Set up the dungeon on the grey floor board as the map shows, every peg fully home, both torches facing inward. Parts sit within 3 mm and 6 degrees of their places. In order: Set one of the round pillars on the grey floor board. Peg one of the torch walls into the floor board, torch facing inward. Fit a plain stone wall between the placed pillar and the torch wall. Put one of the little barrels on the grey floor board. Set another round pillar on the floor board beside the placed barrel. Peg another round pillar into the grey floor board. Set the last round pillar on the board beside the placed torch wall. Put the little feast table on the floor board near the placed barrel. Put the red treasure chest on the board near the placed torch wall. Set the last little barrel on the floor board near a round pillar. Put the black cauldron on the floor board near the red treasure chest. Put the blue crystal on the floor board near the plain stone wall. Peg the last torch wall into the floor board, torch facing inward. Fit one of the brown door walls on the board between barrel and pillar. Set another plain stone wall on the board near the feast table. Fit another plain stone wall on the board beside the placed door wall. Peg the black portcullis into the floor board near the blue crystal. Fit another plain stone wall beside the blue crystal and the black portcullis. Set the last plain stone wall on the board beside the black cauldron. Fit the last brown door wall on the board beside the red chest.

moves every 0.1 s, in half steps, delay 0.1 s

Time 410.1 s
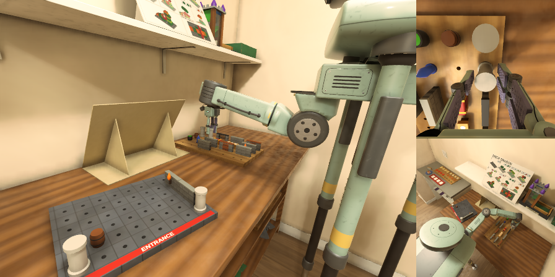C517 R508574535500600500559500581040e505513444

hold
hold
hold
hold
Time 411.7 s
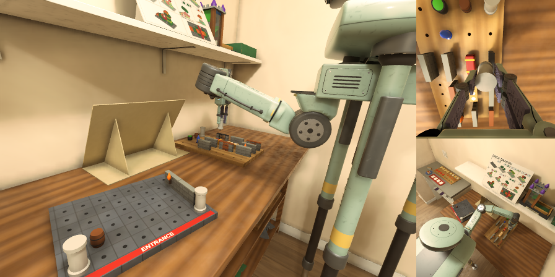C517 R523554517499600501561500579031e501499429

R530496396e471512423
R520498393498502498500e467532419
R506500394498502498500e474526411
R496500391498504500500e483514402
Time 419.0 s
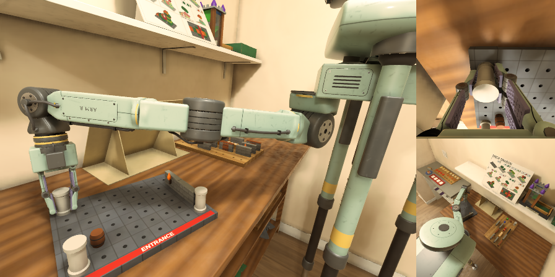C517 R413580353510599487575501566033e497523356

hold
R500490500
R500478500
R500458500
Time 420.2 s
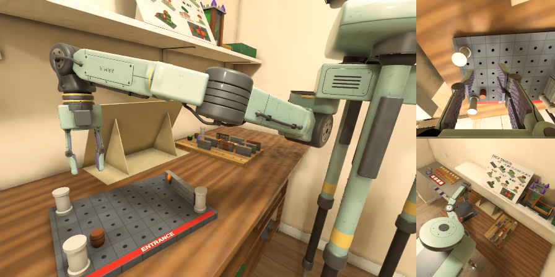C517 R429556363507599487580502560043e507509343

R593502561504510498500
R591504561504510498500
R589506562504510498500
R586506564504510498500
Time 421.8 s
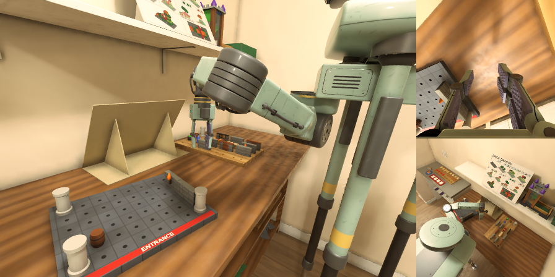C517 R497559428502600492595501530044e511502342

R532504605504512500500
R526504609504512498500
R518504608504510498500
R514504608504510500500
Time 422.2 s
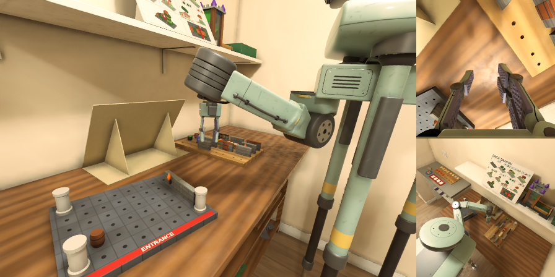C517 R504560452501600493598500521044e500499363

R508504607504510500500
R502504611504512500500
R496504612504512500500
R492504612504512500500
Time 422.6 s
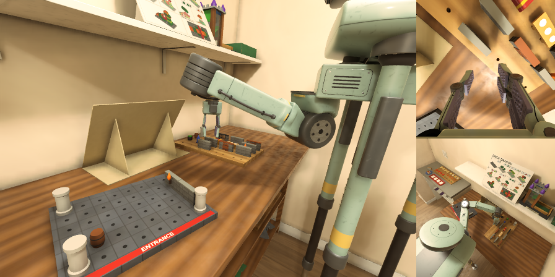C517 R506561476501600494599500513044e495499386

R490504612504510502500
R486504609504510502500
R482504609504512500500
R480504611506512501500
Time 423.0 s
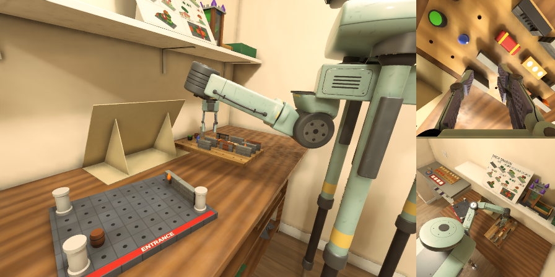C517 R504562500500600496600500505044e495501410

R478504608506512503500
R476502608504512502500
R474504608504510500500
R475506602504510500500
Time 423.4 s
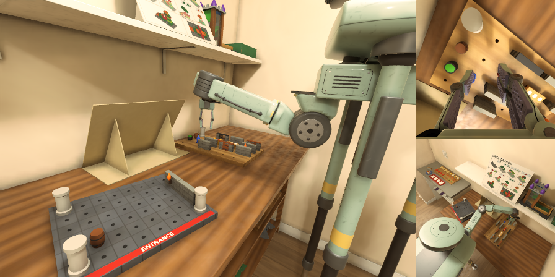C517 R500562524500600498600499496044e500506432

R478508586504510502500
R482510569504508502500
R486514545
R490512525
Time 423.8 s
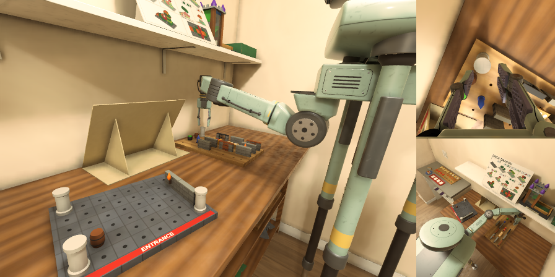C517 R497564542501600499599499490044e512511452

R493506509
hold
R498502500
hold
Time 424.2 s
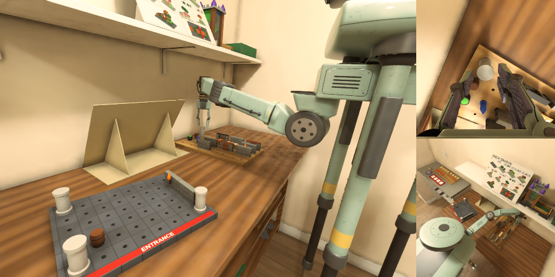C517 R496565544500600500599500490044e515513456

R498504500
R498514500
R498526500
R500534500
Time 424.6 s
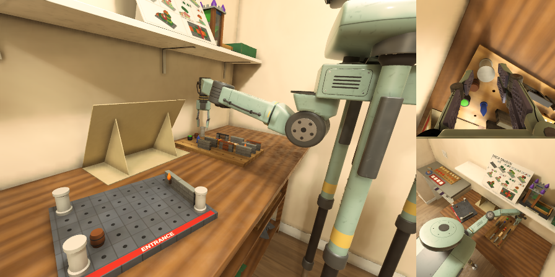C517 R496567544500600500599500490044e514514456

R500534500
R500524500
R500514500
hold
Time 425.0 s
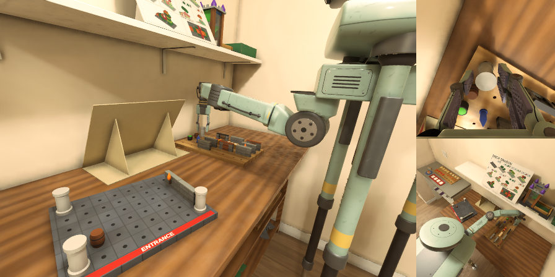C517 R496573544500600500599500490044e513517455

hold
R500500500500500500460
R500500500500500500460
R500500500500500500460
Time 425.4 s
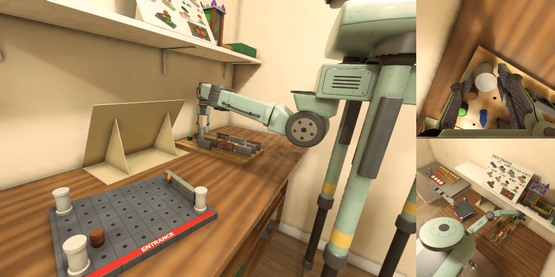C517 R496574544500600500599500490041e513517455

R500500500500500500462
hold
hold
hold
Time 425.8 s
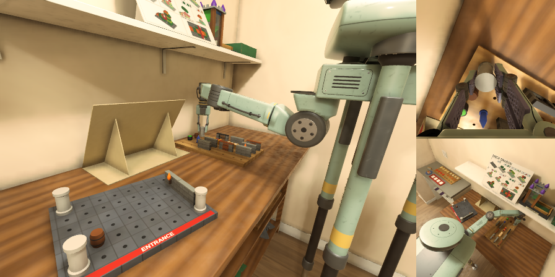C517 R496574544500600500599500490031e513517455

hold
hold
hold
R500486500
R500468498
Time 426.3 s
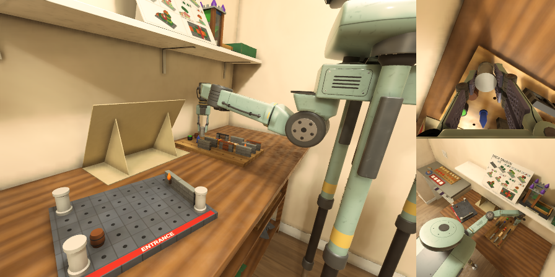C517 R496574544500600500599500490031e513517455

R501446494500496500500
R503432484500492500500
R510430455500488500500
R517438425500486500500
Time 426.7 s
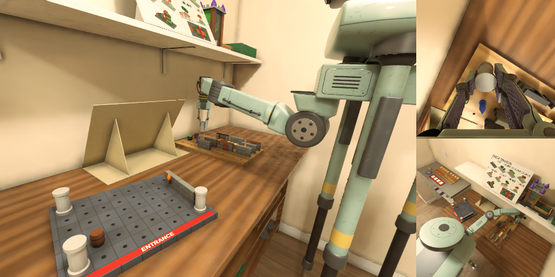C517 R496563542500600500600500493031e513512454

R519462403498484498500
R522484396498484498500
R522496394498484498500
R520498393498484498500
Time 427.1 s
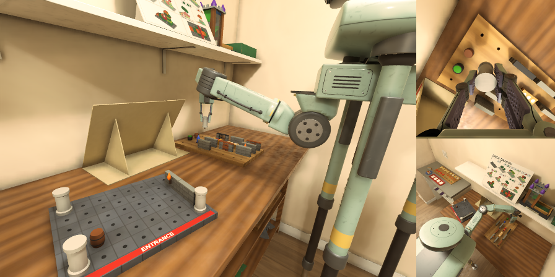C517 R500554523499600501600501504031e502503432

R516500389498484498500
R512502391498484498500
R508502390498484498500e484498392
R504502390498484498500e481524396
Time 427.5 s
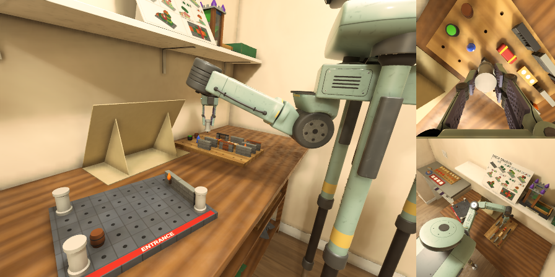C517 R503554499499600501599501516031e496498409

R496500391498484498500e489526399
R490500391498484498500
R486500390498484498500
R482500392498484498500
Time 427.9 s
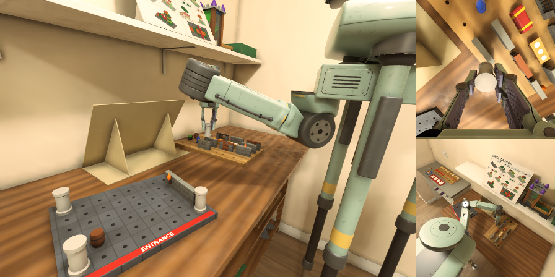C517 R502554475499600501596500528031e494501385

R474502395498484500500
R467502397498484500500
R461500396498484498500
R457500402500484498500e544504412
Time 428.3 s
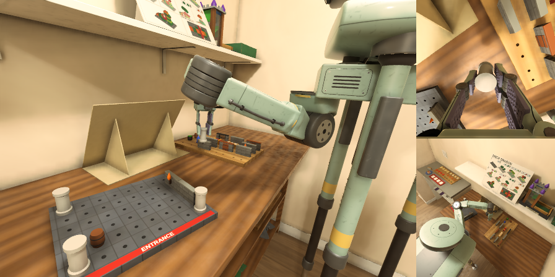C517 R497554452499600500592500540031e499503362

R451500401500484500500e550498418
R449500403498484500500e545508428
R444500406498484500500e542514436
R442500410500484502500
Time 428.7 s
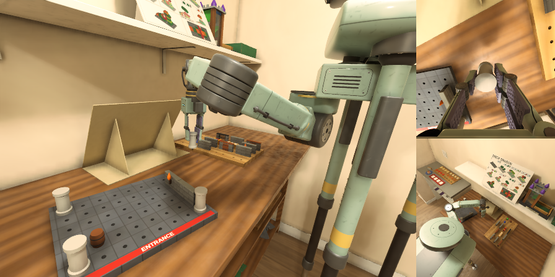C517 R486554430500600500586499551031e509504343

R440500410500484502500
R442500412498484500500
R447502423498486500500
R457502440498490502500
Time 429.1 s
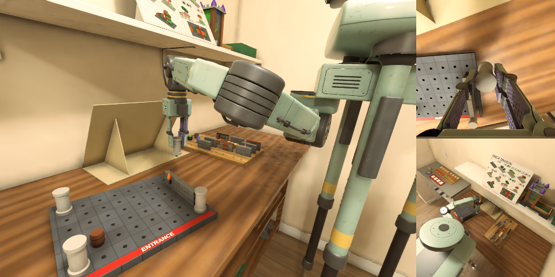C517 R473554410500600500579499561031e517507332

R470502459500494502500
R480502474500496500500
R491502489
R498502498
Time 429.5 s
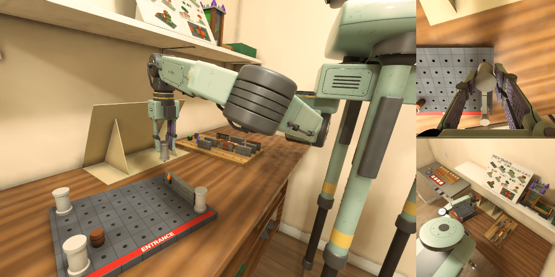C517 R466555400500600500576500565031e520509329

hold
hold
R500514500
R500532500
